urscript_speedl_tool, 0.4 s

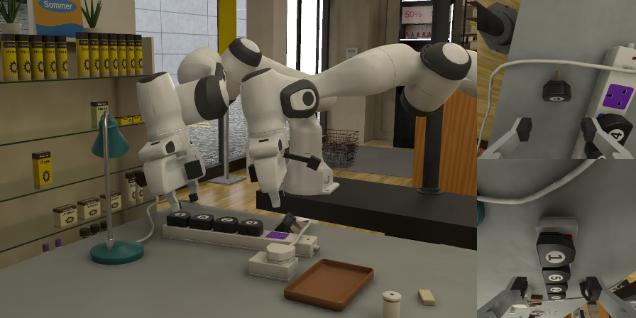R -120 317 1189, 24 96 -10, 38 0 93, 70. L 88 316 1213, 18 98 -3, -18 0 -98, 60. Camera 402, 0 18 98, 100 0 0

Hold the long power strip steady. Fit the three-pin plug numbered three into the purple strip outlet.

speedl(in_tool([0.012, 0.001, 0.071, 0.00, 0.00, 0.00]), a=5) # right
rq_move(31) # right
speedl(in_tool([-0.008, 0.002, 0.073, 0.00, 0.00, 0.00]), a=5) # left
rq_move(64) # left
